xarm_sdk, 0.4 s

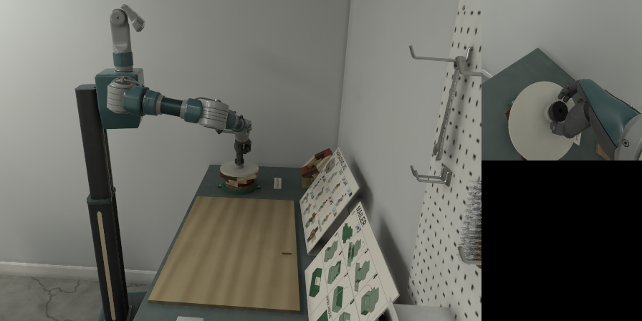R 526 125 1005, 1 0 -100, 16 99 0, 52, tips 15 13 124, 24 80 125, 6 80 125, -10 40 66, -22 39 59. Base. Camera 321 -1610 1648, 11 93 -35, 99 -12 0
arm.set_servo_cartesian([525.5, 125.0, 1004.5, -179.9, 0.4, 170.9])
arm.set_gripper_position(461)
arm.move_thumb(15.2, 13.1, 124.0)
arm.move_index(23.8, 79.7, 125.5)
arm.move_middle(6.4, 80.5, 125.2)
arm.move_ring(-10.2, 40.5, 66.0)
arm.move_little(-21.8, 39.3, 59.2)
base.move(0.0, 0.0, 0.0)

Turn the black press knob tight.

arm.set_servo_cartesian([523.9, 124.6, 1004.3, -180.2, 0.2, 193.5])
arm.move_thumb(15.2, 13.2, 124.0)
arm.move_middle(6.6, 80.9, 125.8)
arm.move_ring(-10.2, 40.6, 66.1)
arm.move_little(-21.6, 39.2, 59.3)
